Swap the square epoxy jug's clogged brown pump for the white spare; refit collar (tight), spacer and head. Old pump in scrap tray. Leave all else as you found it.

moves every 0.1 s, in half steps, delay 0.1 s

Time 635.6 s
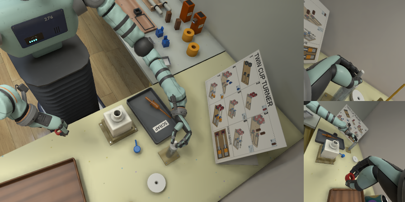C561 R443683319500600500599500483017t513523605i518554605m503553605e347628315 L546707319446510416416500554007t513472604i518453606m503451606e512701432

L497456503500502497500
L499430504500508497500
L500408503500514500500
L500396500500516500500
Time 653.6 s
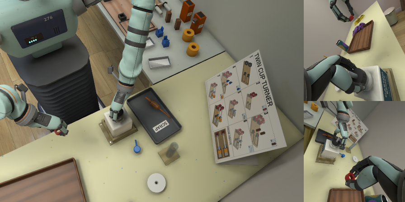C561 R443683319501600500599499483017t513524605i519555606m504553605e347628315 L488705348500600499545501589037t512487604i518437605m503438605e505606416

L503500505503596500500
L505500504503604500500e504546461
L505500504503608500500
L505500504500608500500
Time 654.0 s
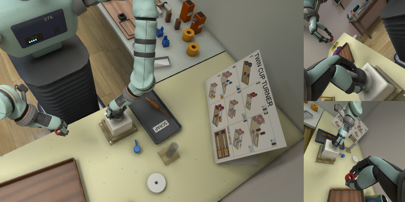C561 R443683319501600500598500483017t513524605i519555606m504553605e347628315 L489705348500600500594500534037t512487604i518437605m503438605e505614408

L503500503500608500500
L503500503500606500500
L503502503500604500500
L502500501500572500500
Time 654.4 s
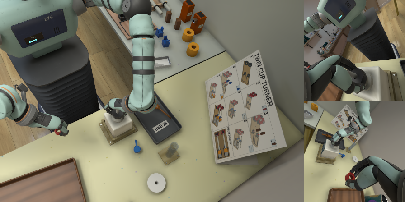C561 R443683319501600500598500483017t513524605i519555606m504553605e347628315 L489705348500600500590500457037t511487604i518437605m503437605e501626398

L502500501
L502500501500506500500
hold
Lt502476495
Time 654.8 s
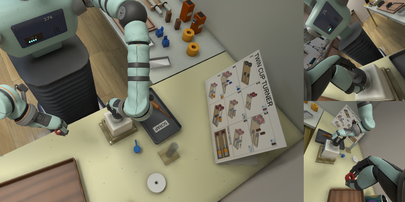C561 R443683319501600500599499483017t513524605i519555606m504553605e347628315 L489705348500600500584500445037t511487604i518437605m503437605e499627396

Lt502479496i500514497m501510497
L502500501500498500500t500491499i500506499m500504499
L500500503500496500500t499500500i500499500m500499500
L500500503499492502500t500501500m500499500
L500500503499486502500t500502500i499498500m500498500
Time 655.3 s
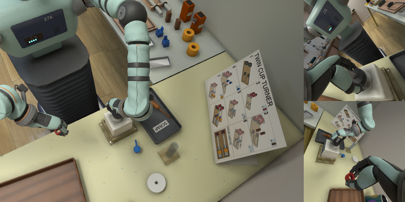C561 R443683319501600500599500483017t513524605i519555606m504553605e347628315 L489706348500600500586500448040t511489604i518436605m503436605e500627396

L499498502500454500500t500502500i499498500m500498500
L499498502500416500500t500504500i499496500m500495500e520464535
L497496503497396500500t501504500i500494500m500494500
L499494504497390500500t501502500
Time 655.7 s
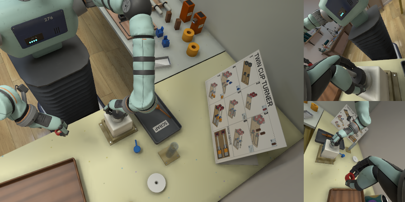C561 R443683319500600500599500483017t513524605i519555606m504553605e347628315 L489706348501600500600499500048t511492604i517432606m503431605e503619403

L499494504499390502500i500498500m500498500
L499496502499390502500
L500496500500390500500
L500496500500392500500t501499500
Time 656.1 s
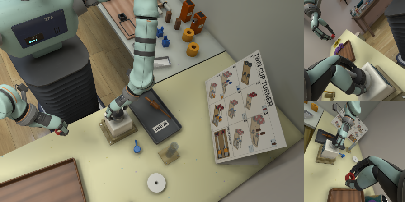C561 R443683319500600500599500483017t513524605i519555606m504553605e347628315 L489706348500600501567500574050t512493604i517429606m503429605e505609414

L500496500497392500500
L500498500498390499500e532512527
L500498503500390500500e541540513
L502498504501392498500
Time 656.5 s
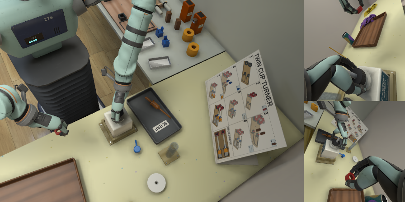C561 R443683319501600500599499483017t513524605i519555606m504553605e347628315 L488706348499600500491500600050t513492604i517429606m503429605e510610419

L502498501500392497500
L498496499498392499500
L497496497498392499500
L498496499500390497500
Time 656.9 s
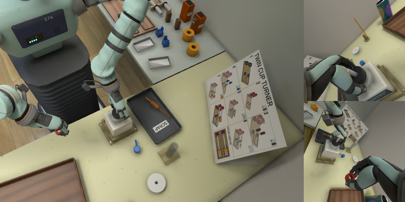C561 R443683319500600500598500483017t513524605i519555606m504553605e347628315 L489706348499600500421499561050t513492604i517429606m503429605e503612408

L499498502500390497500
Rt500508497i499493498 L497498500498392499500
L498498499500392500500
L500498500500392500500
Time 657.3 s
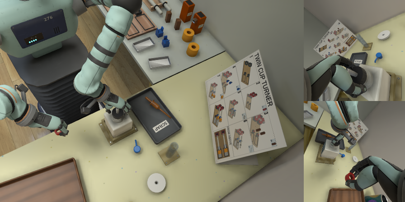C561 R443683319500600500598500483017t513524604i518554606m504553605e347628315 L489706348500600500402500482050t513492604i517430606m503429605e492617397

L499498502500392500500
L500496503500392500500
L500498503500392500500
L500498503500396500500
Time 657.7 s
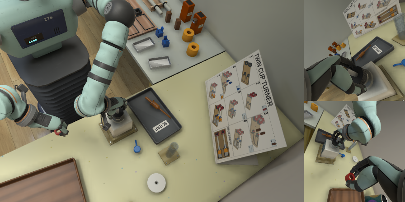C561 R443683319501600500598500483017t513523604i518554606m504553605e347628315 L488706348500600500447500415050t513492604i517430606m503429605e489626391

L500498503501430498500
L502498504500474500500
hold
hold
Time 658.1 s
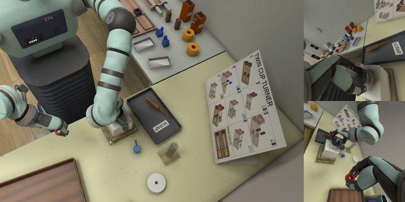C561 R443683319501600500599500483017t513523604i518554606m504553605e347628315 L488706348500600500476500403050t513492604i517430606m503429605e491630390

hold
L500498503
hold
L503500505
hold
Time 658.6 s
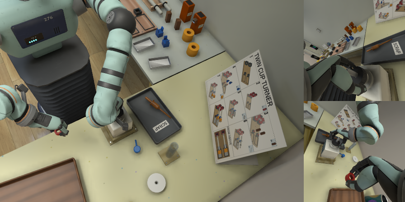C561 R443683319501600500599500483017t513523604i518554606m504553605e347628315 L489706348500600500475500403050t513492604i517430606m503429605e491630390

hold
L500496503
hold
Lt500495500i500504500m500505500
hold
Lt500495500i500504500m500505500
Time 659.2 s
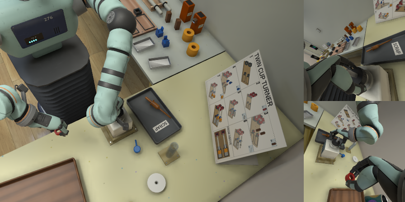C561 R443683319501600500599500483017t513523604i518554606m504553605e347628315 L489706348500600500475500403044t513489604i517432606m503432606e491630390

Lt500499500i500505500m500506500
Lt500501500i500505500m500506500
Li500501500m500506500
Lt500497500i500502500m500501500
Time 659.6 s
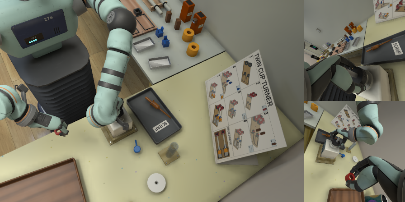C561 R443683319501600500599500483017t513523604i518554606m504553605e347628315 L489706348500600500475500403041t513490604i517435606m503438606e491630390

Lt501486498i500508498m500503498
Lt502476496i500514497m500505498
Lt502474494i500516496m500508497
L500498503500516500500t502474494i500517496m501509498
L500498503500558500500
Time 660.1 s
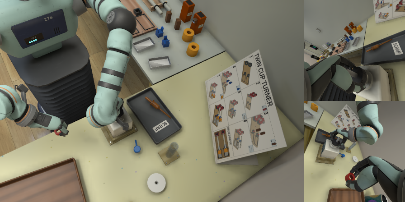C561 R443683319500600500599500483017t513523604i518554606m504553605e347628315 L489706348500600500471500404037t513486604i518436605m503438605e490629390

L502498504500594500500
L500498503498606499500
L500498503500608500500
L500498503500608500500
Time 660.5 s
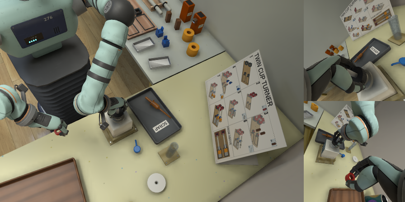C561 R443683319501600500599499483017t513523604i518554606m504553605e347628315 L489706348500600500413500451037t513486604i518436605m504438605e490620393

Rt502508499m500498500 L500498503500608500500
L499498502500606500500
L499498502500606500500
L499498502500608500500
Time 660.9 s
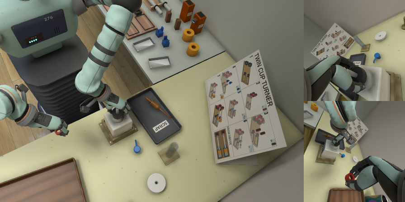C561 R443683319501600500599500483018t514523605i518554606m504553605e347628315 L489706348501600500405500531037t513486604i518436605m504438606e496612402

L497498503499606502500
L499498504500606503500
L499498504502608501500
L499498504500608500500e564526561
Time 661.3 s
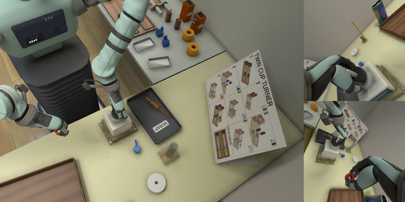C561 R443683319500600500599500483018t514523605i518554606m504553605e347628315 L489706348500600501458499591037t512486604i518436605m504437606e508611415

L499500504499606502500e536512541
L499502504500604503500
Rt500509498 L500498500499600502500t504476494i499518496m500511497e433456455
L501498498497594500500e455486454
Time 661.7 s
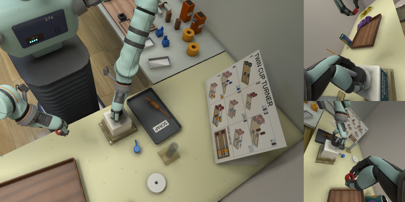C561 R443683319500600500598500483017t514523605i518554606m504553606e347628315 L489706348500600499536501593037t512486604i518435605m504437606e506607417

L500498503503588500500
L502498507503558500500e496520476
L502498507502522501500
hold
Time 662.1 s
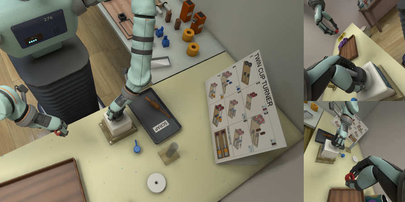C561 R443683318500600500598500483017t513523605i518554606m504553606e347628315 L489707348500600500572500569037t513486604i518435605m503437606e504609412

hold
L501498506500536500500
L499500504500572500500t504466488i499526493m501514495
L500500503500586500500t505460484i499529490m501516494
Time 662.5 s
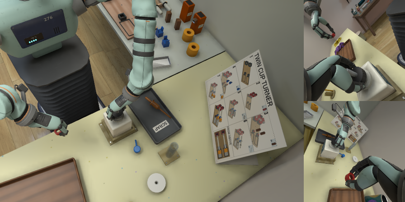C561 R443683319501600500598499483017t513523605i518554606m504553606e347628315 L488706348500600500588500547036t513486604i518435605m503437606e504612409

L502500504500580500500t505460483
L502498504500550500500i498529490
hold
L501498506499502502500
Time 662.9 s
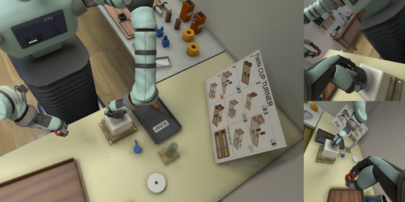C561 R443683318501600500599500483017t513523605i518554606m504553606e347628315 L489707348501600501600499510036t513485604i518436605m502438605e503618404

hold
hold
L499498502500538500500
L497498503500570500500
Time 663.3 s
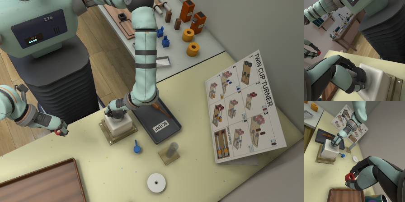C561 R443683319501600500598500483017t513523605i518554606m504553606e347628315 L489706348500600500600500498036t514485604i517436605m502438605e503620403

L500500503500550500500
L499500504499518502500
L499498507t497460483
hold
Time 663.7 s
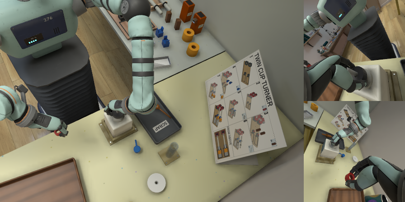C561 R443683318501600500598499483017t513523605i518554606m504553606e347628315 L489707348500600500597500476035t519485604i517436605m502439605e501623400

Lt496460483
L499500504500514500500
L499500504500550500500
L499498504499566502500t495460483m503514495
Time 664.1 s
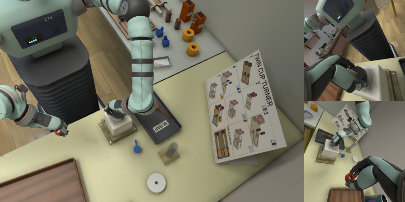C561 R443683319501600500598500483017t513523605i518554606m504553606e347628315 L489707348500600500592500460035t520485604i516436605m501440605e500625397

L499500504499542502500
L499500507500516500500t490460483
Lt487460483
hold
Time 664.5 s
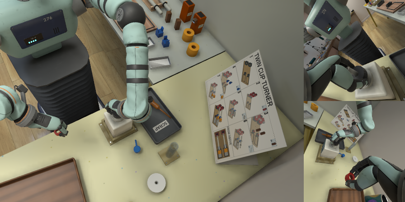C561 R443683319501600500598499483017t513523605i518554606m504553606e347627315 L488707348500600500584500445034t524485604i515436605m501441605e498627395

L502500507t485460482
Lt493475493i501517496m502507498
L502498507t500498500i500502500m500501500
Lt501501500i500499500m500499500
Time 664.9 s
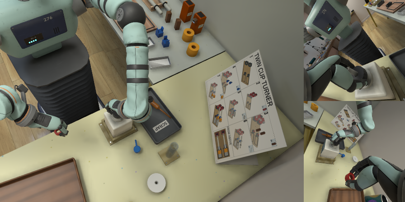C561 R443683319501600500599499483017t513523605i518554606m504553606e347628315 L489706348500600501584500445035t524485604i515435605m501441605e498627395

Lt500502500i500499500m500498500
L501488506499498502500t500501500i500498500m500498500
L499466504499486502500t500502500i500498500m501498500
L499442502497476500500t496507500i501492500m501493500e498462514
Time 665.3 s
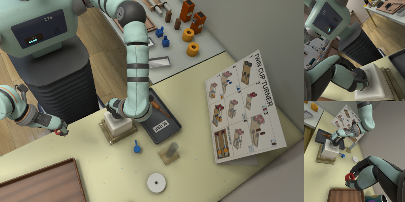C561 R443683319500600500599500483017t513523605i518554606m504553606e347628315 L489704349500600501585500448040t524488604i515433605m500436605e499625397

L497424500499466502500t493510500i502489500m501488499e498450524
R506498508500502500500 L502424491500462500500t491508500i502492500m502490500e505464525
R523500519500506500500t500508498m500497498 L518444476500462500500t492504500i502498500e508494509
R547504531500512500500 L533476460499462502500i501502500e508524491
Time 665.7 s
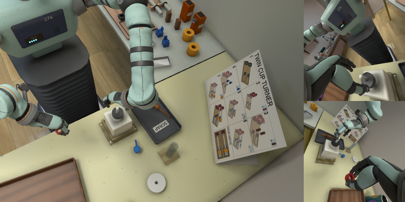C561 R445683321501600500598500481017t513523605i518554606m504553605e350627315 L491690346501600500596499472059t516496604i517424605m503426605e499617401

R569506542499518502500 L541506451499460502500m501500500
R583508554500520500500 L540532452500462500500t498499500
R588508560500522500500t501509497e614490507 L532554462500462500500
R588506560498524499500t501511497i499493498 L527566468497460500500
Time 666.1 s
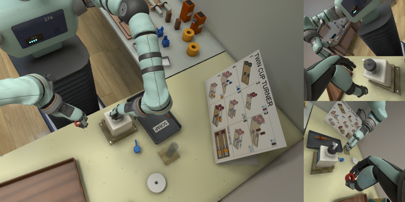C561 R462686331499600501594501466017t513523605i518554605m503552605e371626315 L499696335500600501600500501057t513496604i517426605m503426605e501627397

R588506560498524499500t501512497i499492498m500497499 L526570469496460499500
R586508559498522499500 L524574468498462499500
R585508558498522499500t501511497 L524572468498462499500
R574510549501520498500m501496499 L524572468498462499500
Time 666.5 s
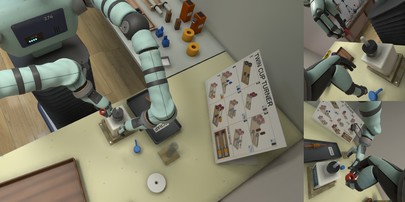C561 R481688344499600500587500450017t513524604i518554606m503553605e396625323 L505712328500600501595500530057t513496604i517426605m504426605e502641394

R550516534501516498500 L523574470498462499500
R523516519498512499500 L516570474498464499500
R506508508 L507560485498468499500e503554500
L502542494497478497500e506530502
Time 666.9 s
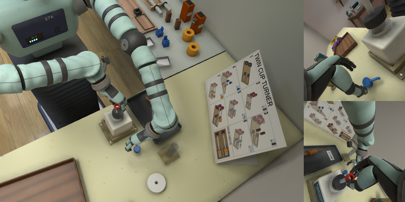C561 R489691348499600500582500443017t513524604i518554606m504553605e406627328 L510727322500600501584500554057t513496604i517426605m504426605e501655393

L500518500498490499500
hold
hold
hold
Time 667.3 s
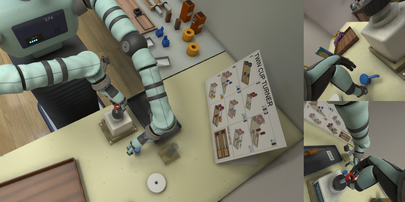C561 R489691348500600500582500443017t513524604i518554606m504553605e406627328 L510729322500600501582500557057t513496604i517426605m504426605e501657393

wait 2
R496496499 L492496504
L491494505
L493494505
hold
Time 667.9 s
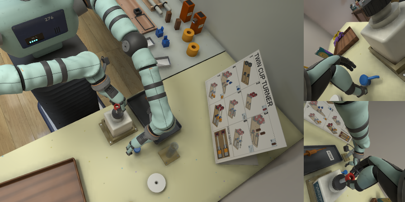C561 R489691348500600500582500443017t513524604i518554606m504553605e405627328 L510729322500600500582500557057t513496604i517426605m504426605e502656393

hold
R499500504 L499512504t500495500i500504500m500504500
R498502506 L499528504t500490500i500510500m500510500
R499510504 L499534504t500487500i500512500m500512500
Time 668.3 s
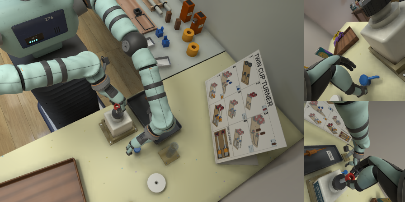C561 R489692349500600500582500443017t513524604i518554606m504553605e406627328 L510732322500600501582500557053t513494604i517428605m504427605e501660393

R499516502 L498530506498500499500t500488500i500512500m500512500
R499522502 L498518506t500490500i500511500m500511500
R497528503 Lt500499500i500502500m500501500
R497526503 Lt500495499i500504499m500502499
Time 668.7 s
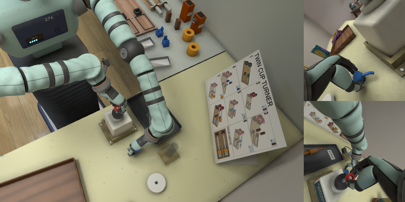C561 R489696349500600500582500443017t512524604i518554606m504553605e407630328 L510738322500600500582500557027t513481604i517441605m504441605e499666392

R497524503 Lt501492498i500505499m500501499
R497514503 Lt500495499i500504499
Lt500498500
Lt500497500m500501500
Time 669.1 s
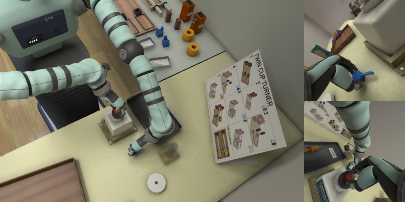C561 R489701349500600500582500443017t512524604i518554606m504553605e408632327 L510738322500600500582500557025t513479604i517442605m504442605e499666392

Lt501496499i500504499
Lt501494499m500501500
hold
Lt501493499i500505499m500502500
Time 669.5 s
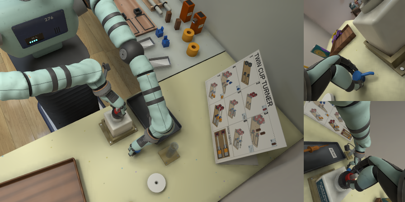C561 R489701349500600500582500443017t512524604i518554606m504553605e408632327 L510738322500600500582500557025t513480604i518442605m504442605e499666392

hold
hold
hold
Rt503511497 L495494509
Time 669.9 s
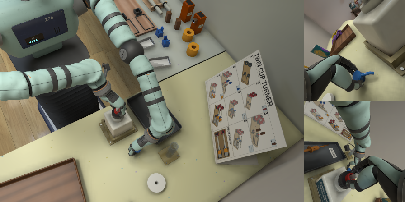C561 R489701349500600500582500443017t512524604i518554606m504553605e408632327 L510738322500600500582500557024t513479604i518442605m504442605e499666392

hold
hold
hold
R497496503t501508498i500493498m500497499 Lt501491498i500507499m500503499
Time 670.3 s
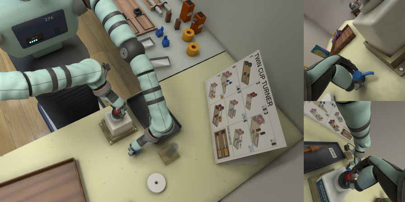C561 R489701349500600500582500443017t513524604i518554606m504553605e408632327 L510738322500600500582500557024t513479604i518442605m504442605e500665393

Rt500503500i500498500m500499500 L495490506t502484495i499512497m500506498
R497494503t500499500i500501500m500501500 L495472506t502478493i499515496m500508498
R497492503t500499500i500501500m500501500 L495448506500498500500m500507498
R497476503t500498500i500502500m500502500 L491422511500490500500t502480494
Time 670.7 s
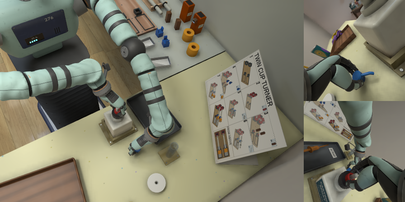C561 R489700349500600500582500443019t513523605i518556606m504554606e407632327 L510734322501600500582500557022t513478604i518443605m503443605e502657393

R494458501t500498500i500502500m500502500 L483400520499484502500
R481442492500494500500t500494500i500507500m500507500 L475394534499482502500
R464438480500488500500t500493500i500508499m500509499 L468398541500480500500
R440452463501480498500i500506499 L464400543502480501500t502481494i500513496
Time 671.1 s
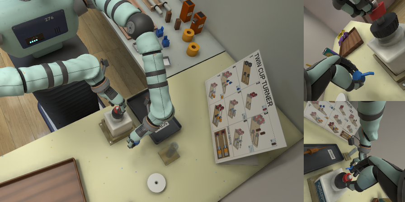C561 R486691347500600500584500445027t513519605i518560606m504558606e401625325 L507714327500600499574501567022t513479604i518443605m503444605e505628401

R419474450500474500500t500497500m500504500 L463402544502480501500t502483495i500512497m501505498
R411484444500470500500 L463402544502480501500t502484496i499511497
R411486447502470501500 L462406546502480501500t502485496i499510497e481414557
R413486448502472501500 L454426558503480500500t502486496e487428565
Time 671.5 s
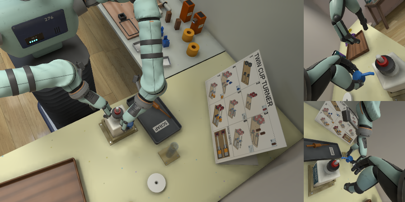C561 R470686336501600500593499463036t512515605i518564605m504564605e377625316 L499693336500600499563501578022t513479604i518443605m504444605e502605414

R418486452500472500500 L448452569502480501500m500504498e493444565
R436490462499478502500 L458486556502482501500t501486497i499509498m500504499e498470543
R455492473500486503500 L473510535502488501500t501484496i499510497
R479496485502492501500 L489512517502494501500t501482495i499512496m500505498
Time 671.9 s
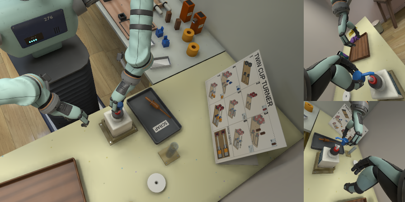C561 R454683327501600500598499481036t512515605i518564605m504564606e359626314 L489686348501600499551500586023t513479604i518443605m504444605e501597425

L498504506t501486496i500510497m500505498
Lt501489498i500508498m500504499
R499496504 Lt501489497
Lt501488497
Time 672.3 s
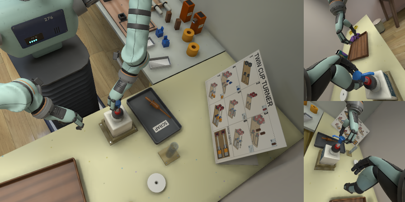C561 R453683325500600501599500483036t512515605i518564605m504564606e358626314 L488688349500600500550500587023t513479604i518443605m503444605e501597425

hold
L500498500
R500498503 L503500497
hold
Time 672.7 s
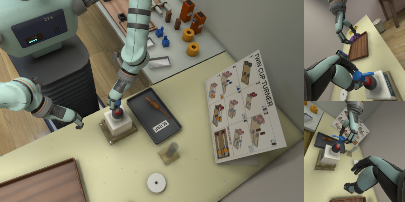C561 R452683325500600501599500483036t512515605i518564605m504564606e358626314 L488688349500600500550500587023t513479604i518443605m503443605e501597424

Lt502489497
hold
hold
L499504502
